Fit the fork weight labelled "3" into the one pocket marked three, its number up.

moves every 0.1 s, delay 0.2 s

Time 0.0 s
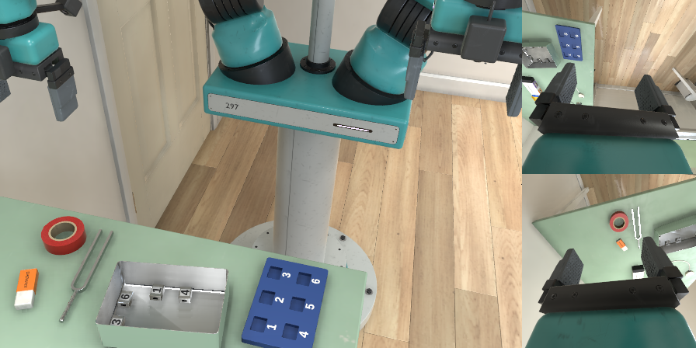C540 R425603403500600500596500471094 L553578374500600499596500471094

hold
R501500498500501500500
R503501495500503500500
R505503491500506500500
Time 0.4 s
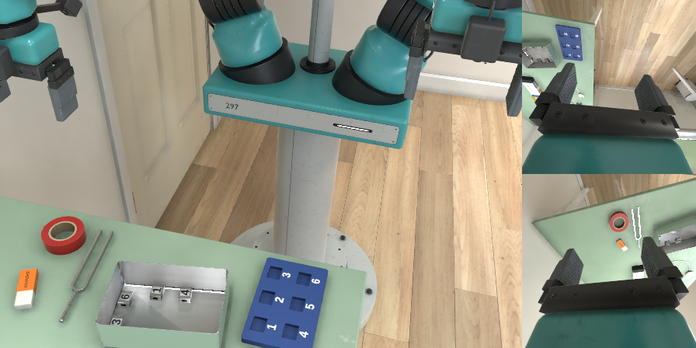C540 R425603403500600500596500470094 L553578374500600499596500471094

R508504487501509499460
R512506480501512499460
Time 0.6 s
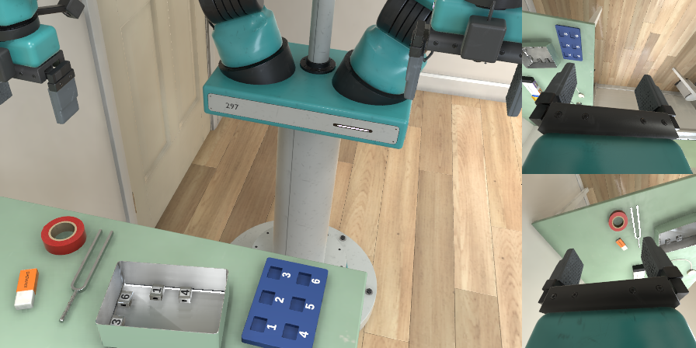C540 R426603402500600500595500467094 L553578374500600499596500471094

R515507475501516499460
R517508471501519498460
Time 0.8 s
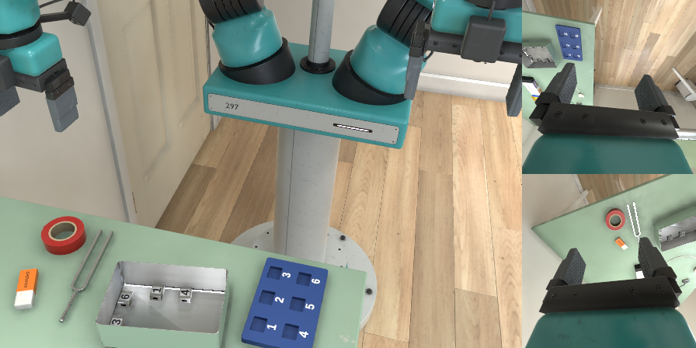C540 R428604398501600501592500460081 L553578374500600499596500471094

R518509469501520498460
R519509468501520498467
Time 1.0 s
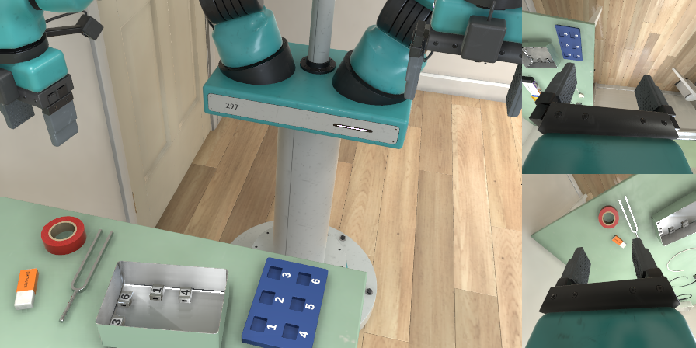C540 R432606392502600502585499448063 L553578374500600499596500471094

R520509467500521498500
R519510469500521498500
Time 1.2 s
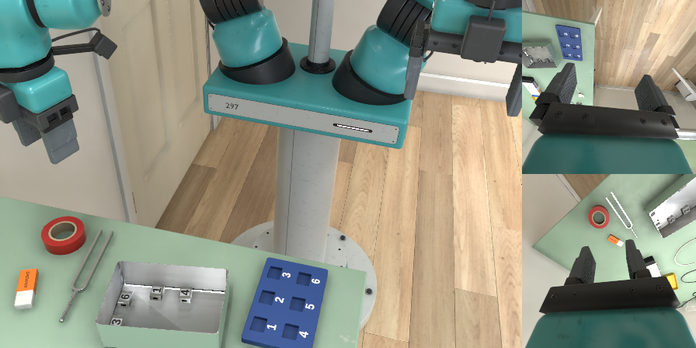C540 R436608385504600502576499435045 L553578374500600499596500471094

R518510471500521497500
R517510471500521497500
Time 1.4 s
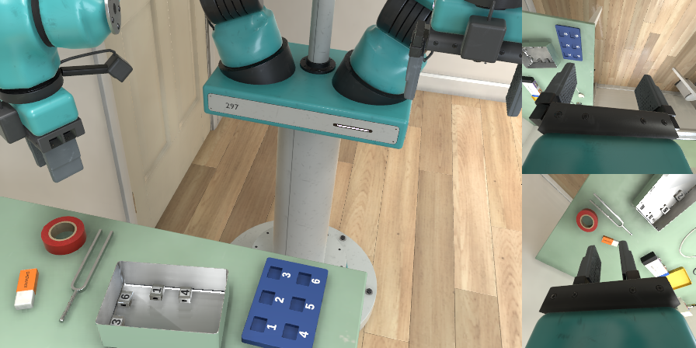C540 R440610378505600502565498424027 L553578374500600499596500471094

R515510473500521498500
R515512475499521498500
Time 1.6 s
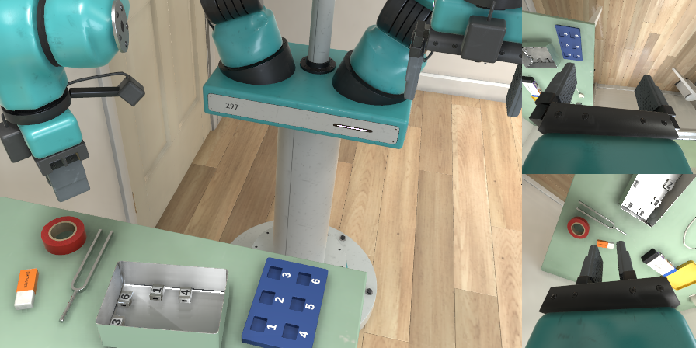C540 R444612372508600501551497414025 L553578374500600499596500471094

R513511478499521498500
R512513478500520498500
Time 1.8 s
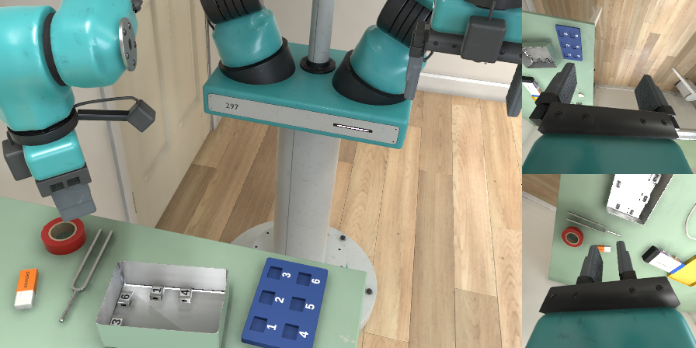C540 R447614366509600500536496407025 L553578374500600499596500471094

R513516478500518498500
R513520478500516498500
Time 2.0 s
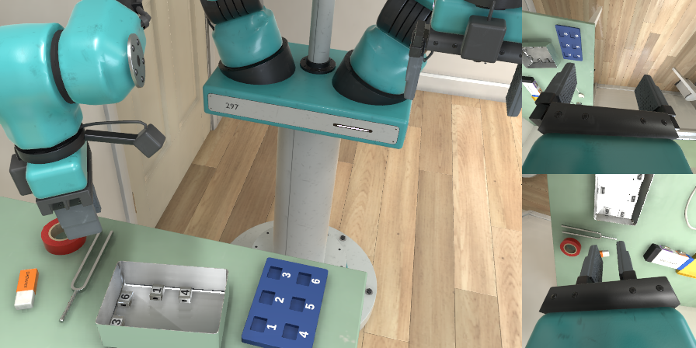C540 R450617361511599498521496402025 L553578374500600499596500471094

R511523480500514499500
R508523485500510499500
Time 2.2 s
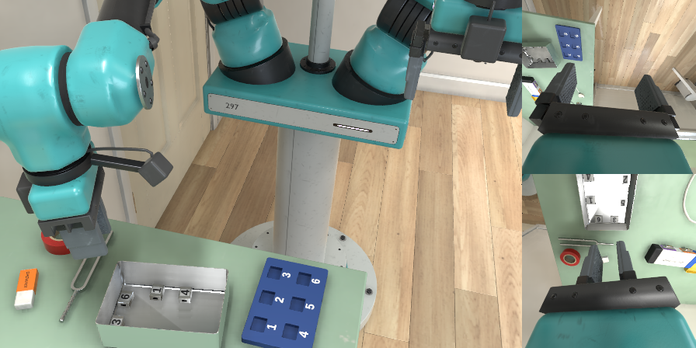C540 R453620356512599496507496400025 L553578374500600499596500471094

R505518492501508499500
R502513496501506499500
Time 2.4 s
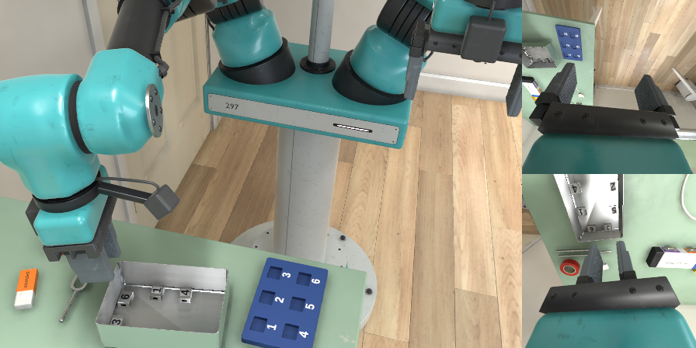C540 R456626352512599496497496400025 L553578374500600499596500471094

R500508498500503500500
R499504500
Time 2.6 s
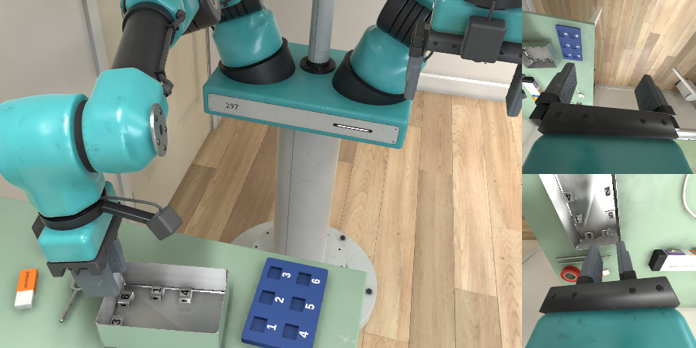C540 R456629351513599496492497400025 L553578374500600499596500471094

hold
R500500500
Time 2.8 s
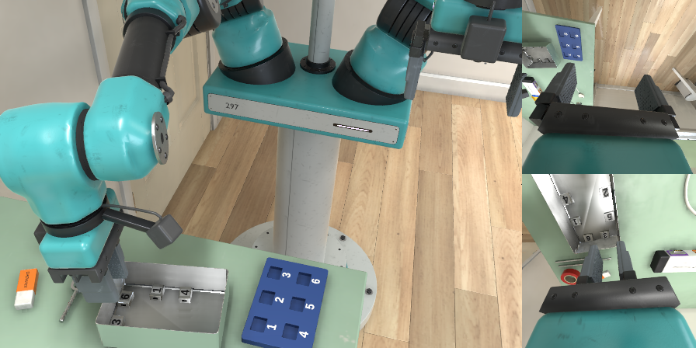C540 R456631351513599496490497401025 L553578374500600499596500471094

hold
hold
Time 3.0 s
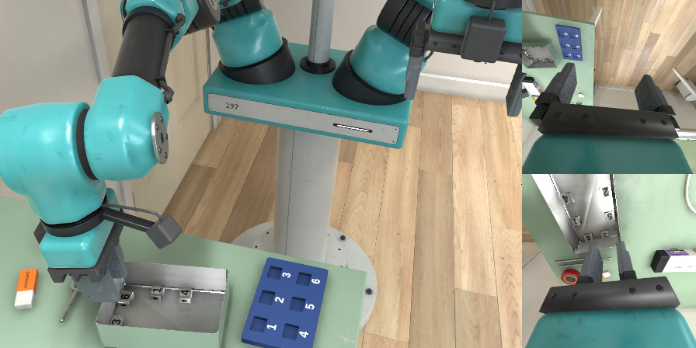C540 R456631351512599495490497401025 L553578374500600499596500471094

R502505501501501500500
R504511502
R506516503502501499500
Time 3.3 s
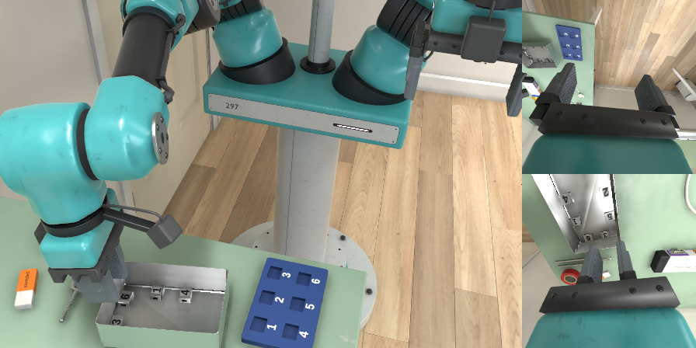C540 R456631351512599495490497401025 L553578374500600499596500471094

R507518504502501499500
R505521503
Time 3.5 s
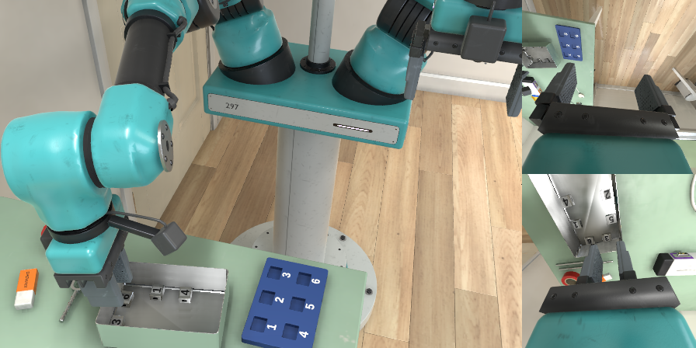C540 R458634351513599496489498401025 L553578374500600499596500471094

R502521502
R501523500501500500500
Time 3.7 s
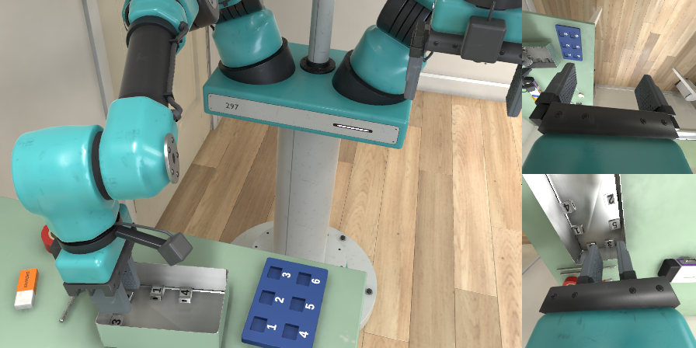C540 R459638352513599498489499401025 L553578374500600499596500471094

R500522500
R500519500
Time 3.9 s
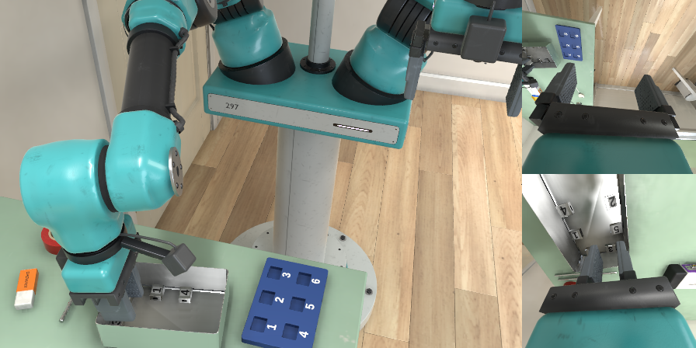C540 R459643353513599498489500401025 L553578374500600499596500471094

R500513500
R500509500
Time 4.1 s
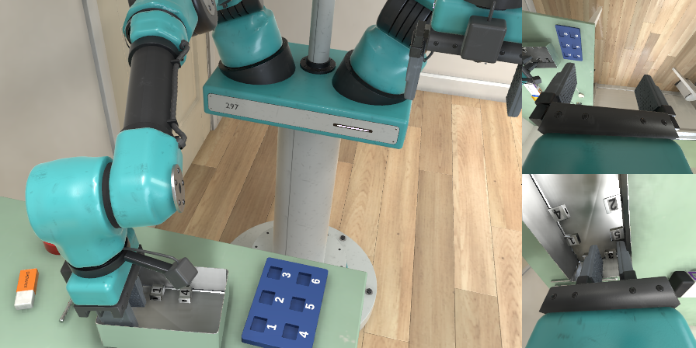C540 R459648352513599499489500401025 L553578374500600499596500471094

R500505500
R500502500
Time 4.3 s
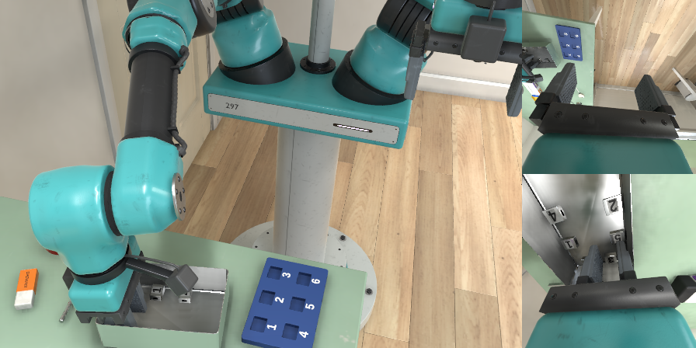C540 R460651352513599499489500401025 L553578374500600499596500471094

hold
hold
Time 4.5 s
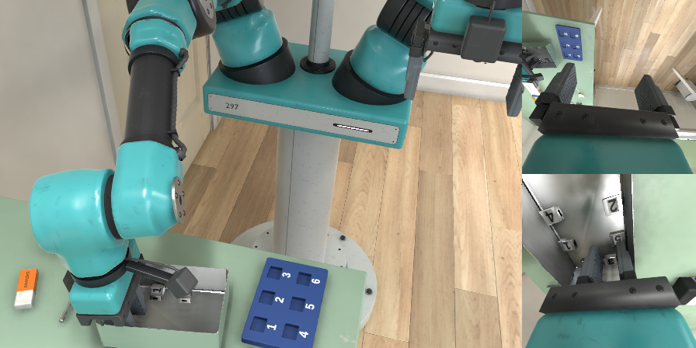C540 R459652352513599499488500401025 L553578374500600499596500471094

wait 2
R500500500500500500494
hold
R500500500500500500494
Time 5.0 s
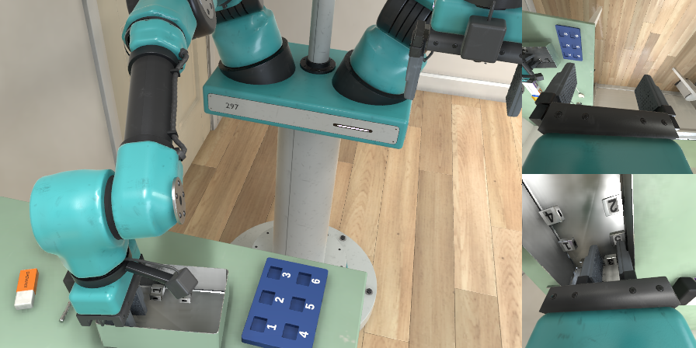C540 R459652352513599499489500401025 L553578374500600499596500471094

R500500500500500500494
hold
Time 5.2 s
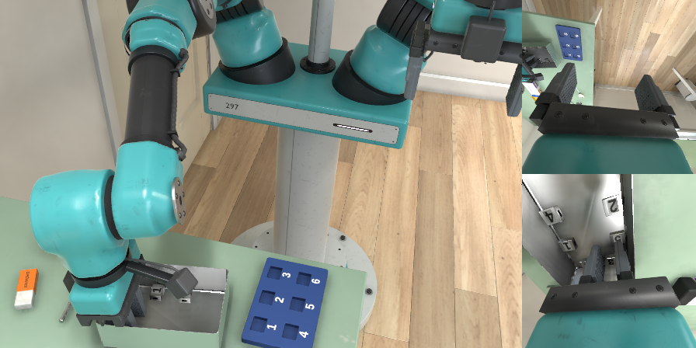C540 R459652352513599499489500401020 L553578374500600499596500471094

R500500500500500500494
R501497500
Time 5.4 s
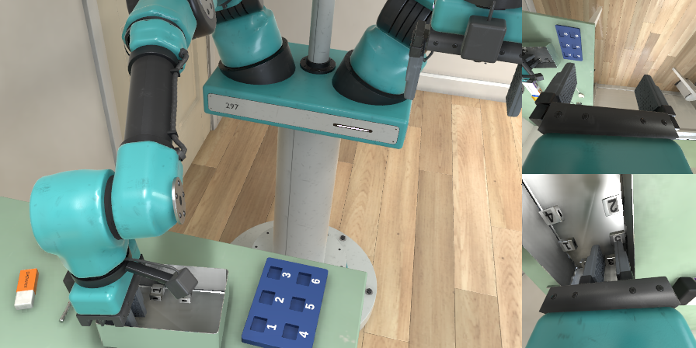C540 R459652352513599499489500401020 L553578374500600499596500471094

R501491500
R501481499
R501473499
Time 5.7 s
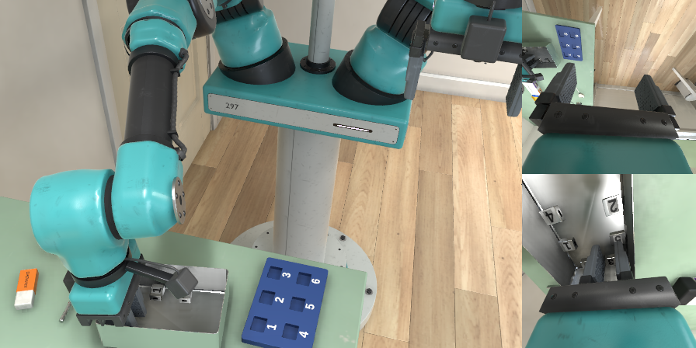C540 R459651353513599499489500401020 L553578374500600499596500471094

R506466502
R514462505500501500500
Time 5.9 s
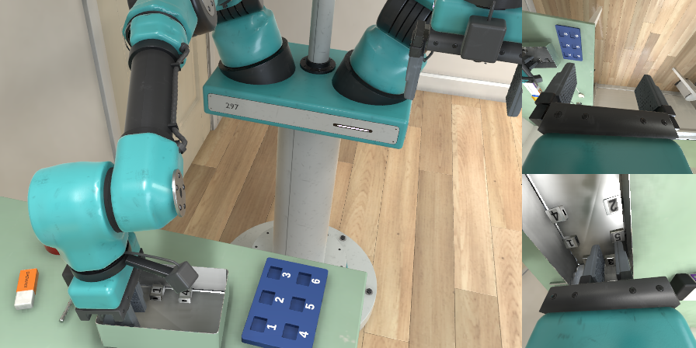C540 R460648352513599499488500401020 L553578374500600499596500471094

R527471509500502500500
R540486514500503500500
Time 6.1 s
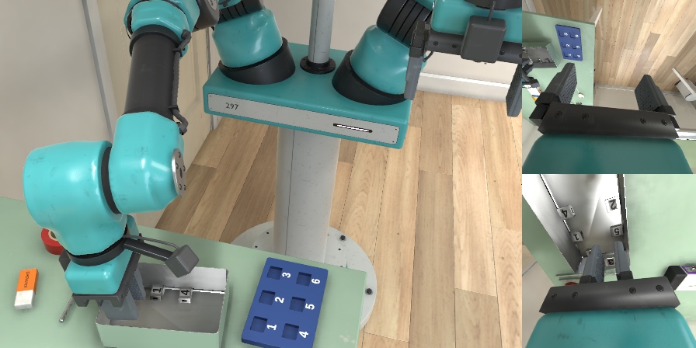C540 R461640353513599499488500401020 L553578374500600499596500471094

R549496518500504500500
R550499519500504500500
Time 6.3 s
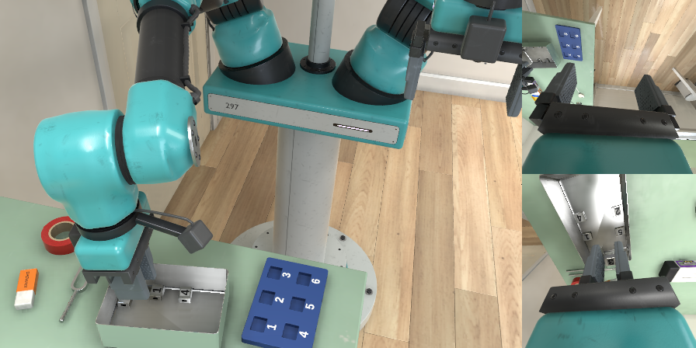C540 R466633354513599498487500401020 L553578374500600499596500471094

R551500520500504500500
R550500519500504500500
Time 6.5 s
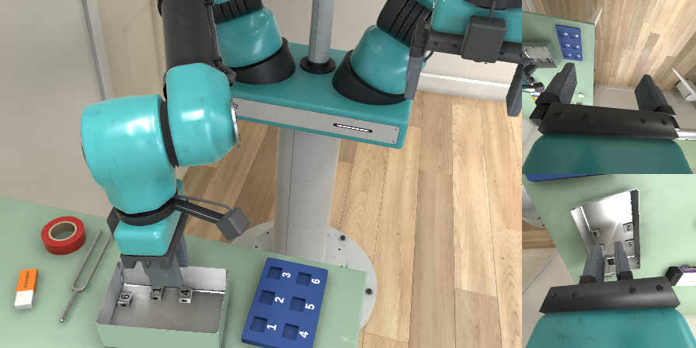C540 R477632358513599498484500401020 L553578374500600499596500471094

R550501519500504499500
R549503518500504499500
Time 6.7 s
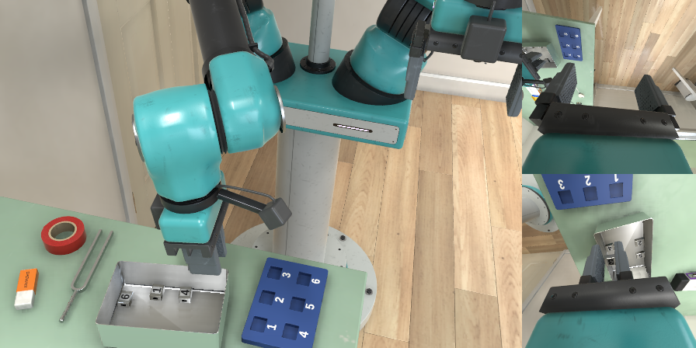C540 R488632363513599497481500402020 L553578374500600499596500471094

R538511514500503500500
R522522508
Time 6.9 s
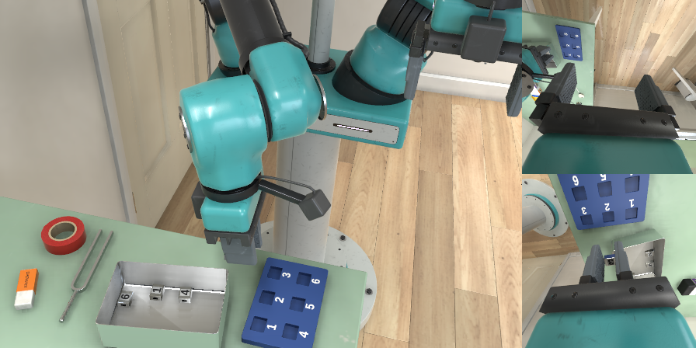C540 R499632367513599497478500402020 L553578374500600499596500471094

R509527504
R503522501
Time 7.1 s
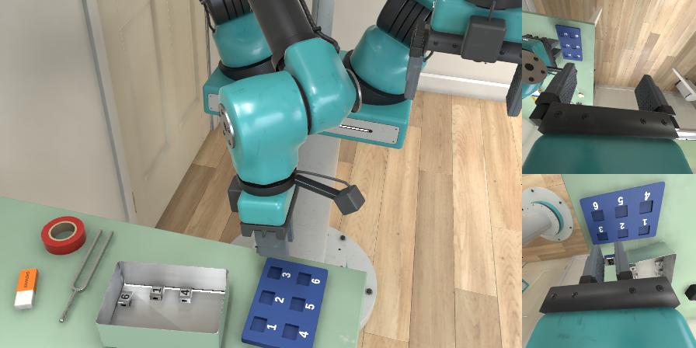C540 R508634370512599496476499403020 L553578374500600499596500471094

R500515500500501500500
R500509500
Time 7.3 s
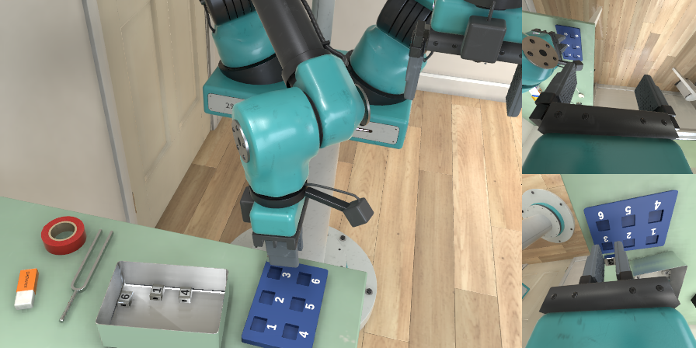C540 R510641371513599496475500403020 L553578374500600499596500471094

R500504500500500500500
hold
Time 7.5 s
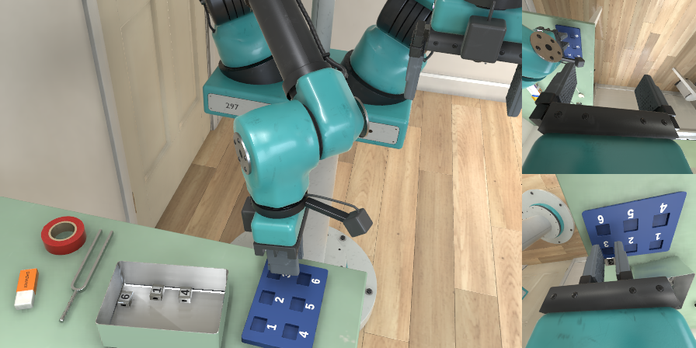C540 R511644371513599496475500403020 L553578374500600499596500471094

hold
hold
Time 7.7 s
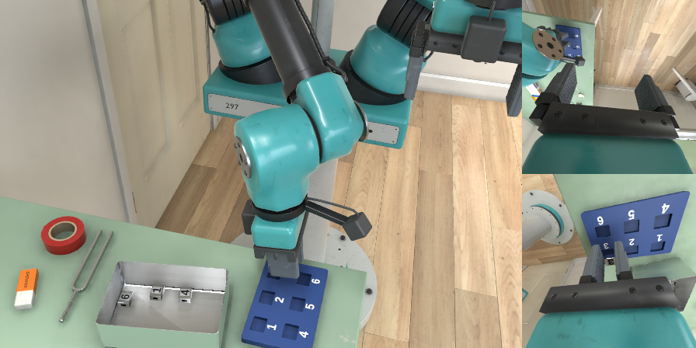C540 R511645372513599496475500403020 L553578374500600499596500471094

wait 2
R500503502
R500506505
R500507504
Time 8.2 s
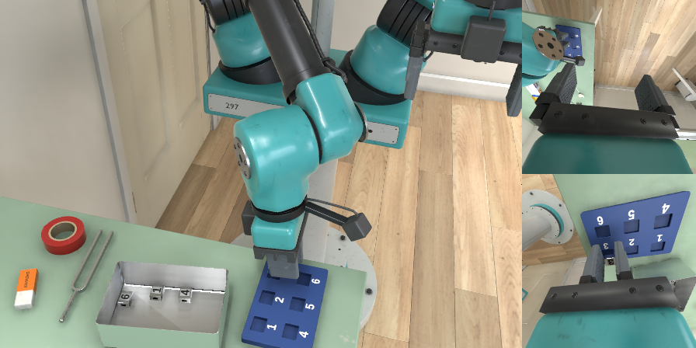C540 R511645371513599496475500403020 L553578374500600499596500471094

R500506502
R500506501
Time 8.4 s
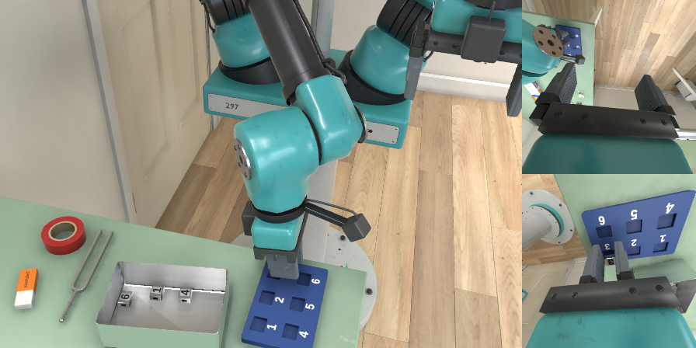C540 R511647373513599496475500403020 L553578374500600499596500471094

R500505500
R500504499
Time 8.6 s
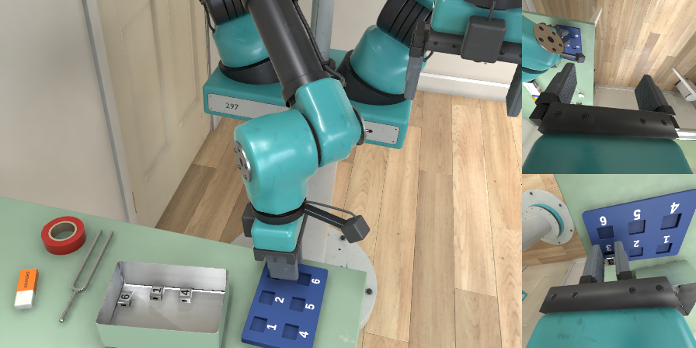C540 R511648373513599496475500403020 L553578374500600499596500471094

R500503499
R500504500
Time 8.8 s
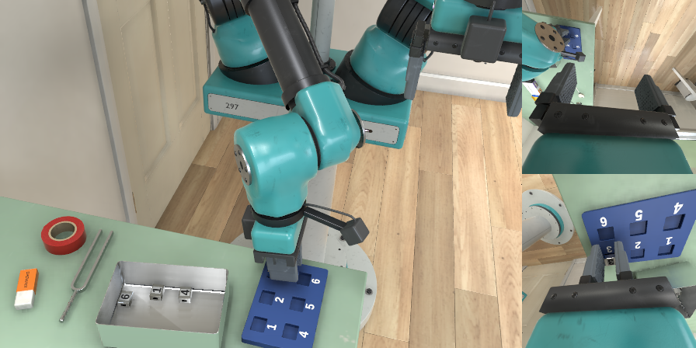C540 R511649373513599496475500403020 L553578374500600499596500471094

R500504500
hold
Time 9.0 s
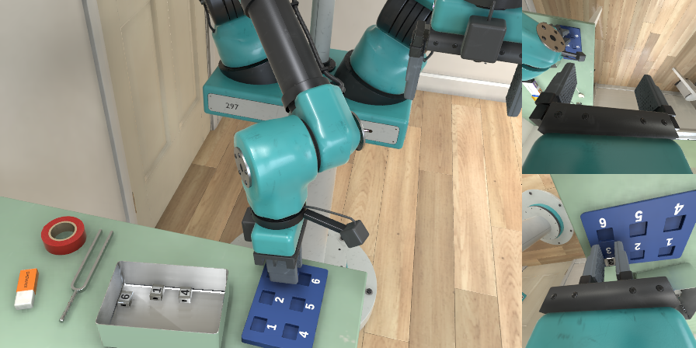C540 R511650373513599496475500403020 L553578374500600499596500471094

hold
hold
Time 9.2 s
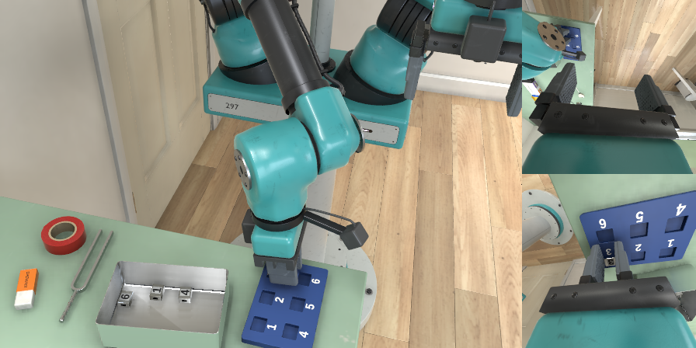C540 R511651373513599496475500403020 L553578374500600499596500471094

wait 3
R500500500500500499510
R500500500500500499506
hold
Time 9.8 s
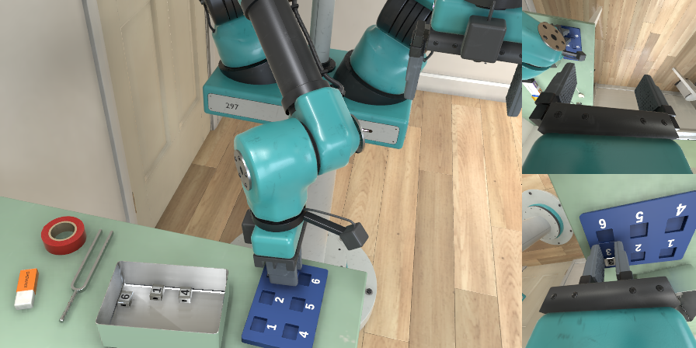C540 R511651373513599496475500403020 L553578374500600499596500471094

hold
R500499500
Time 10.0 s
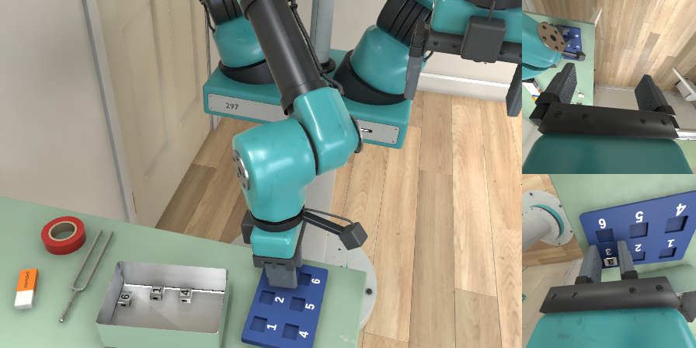C540 R511651373513599496475500403026 L553578374500600499596500471094

R500494500
R500488500
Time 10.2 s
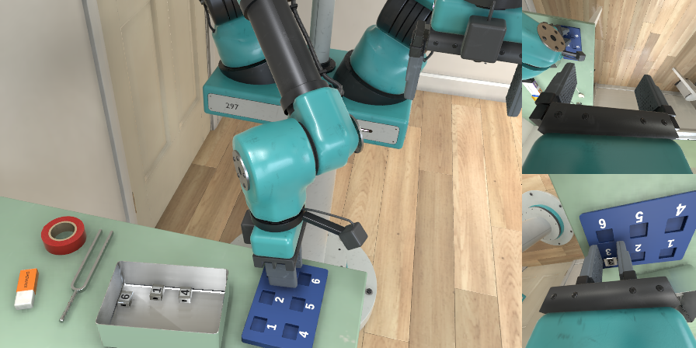C540 R511651373513599496475500403026 L553578374500600499596500471094

R500480500
R500473501501500500540
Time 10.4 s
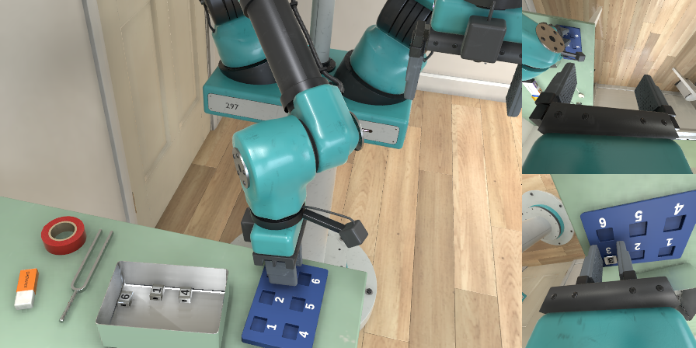C540 R511649373513599496475500403026 L553578374500600499596500471094

R500466501
R500463500
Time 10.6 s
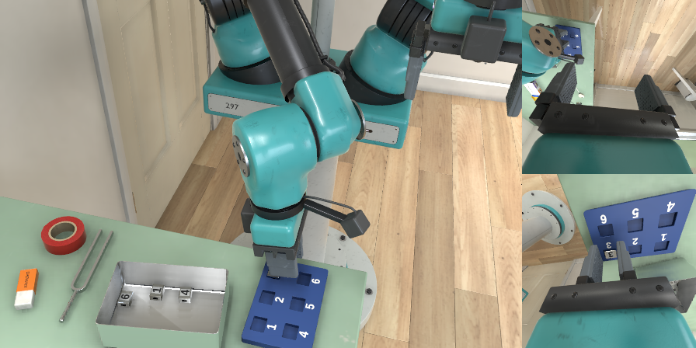C540 R511644373513599497475500403027 L553578374500600499596500471094

R500466500
R500473500
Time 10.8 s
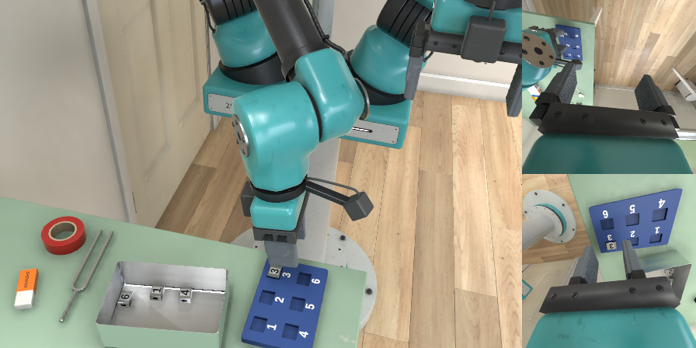C540 R511636373513599497475501403045 L553578374500600499596500471094

R500480500
R500486500
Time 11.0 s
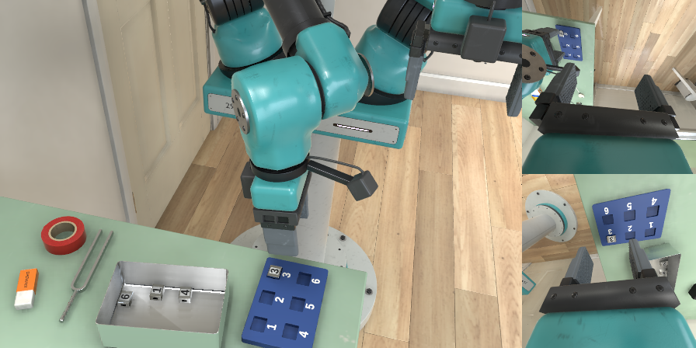C540 R511629373513599497475501403063 L553578374500600499596500471094

R500492500
R500496500
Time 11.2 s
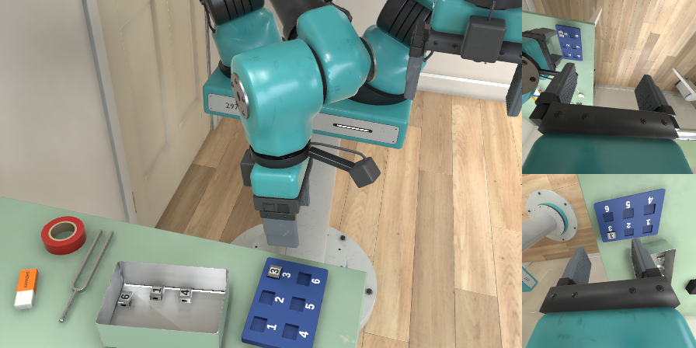C540 R511625373513599497475501403066 L553578374500600499596500471094

R500499500
hold
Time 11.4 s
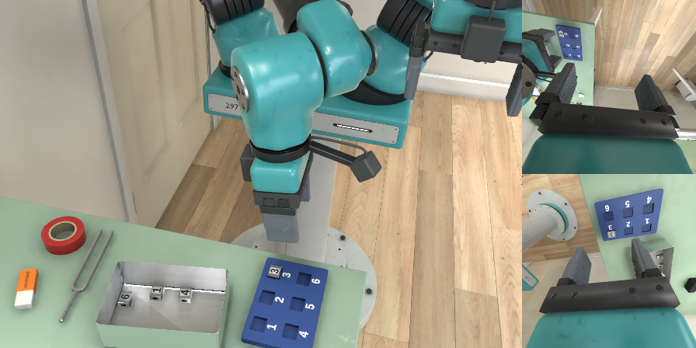C540 R511623373513599497475501403066 L553578374500600499596500471094

hold
hold
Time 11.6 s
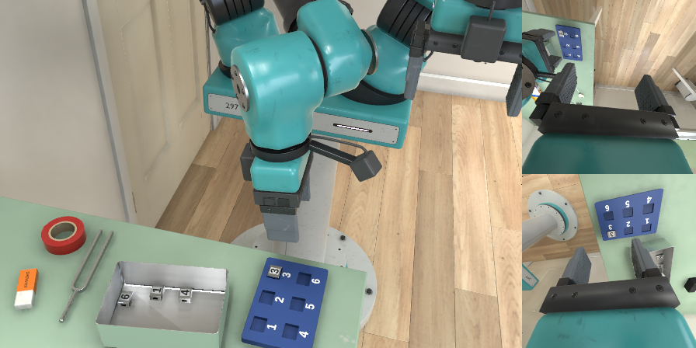C540 R511623373513599497475501403066 L553578374500600499596500471094

hold
hold
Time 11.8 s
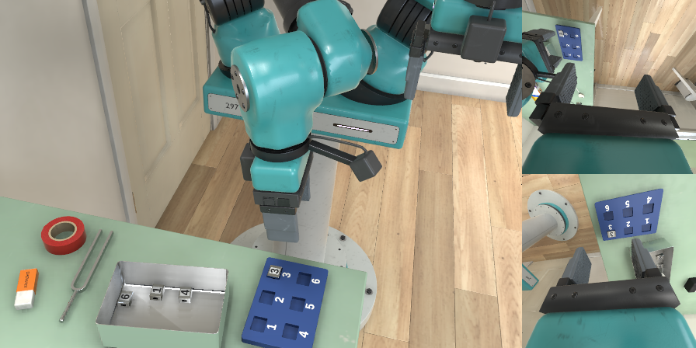C540 R511623373513599497475501403066 L553578374500600499596500471094

hold
hold
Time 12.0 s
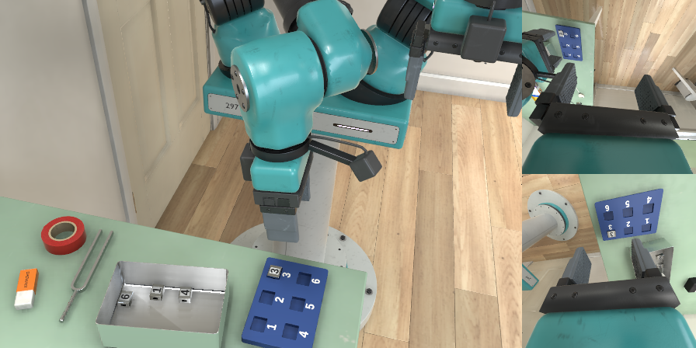C540 R511623373513599497475501403066 L553578374500600499596500471094

hold
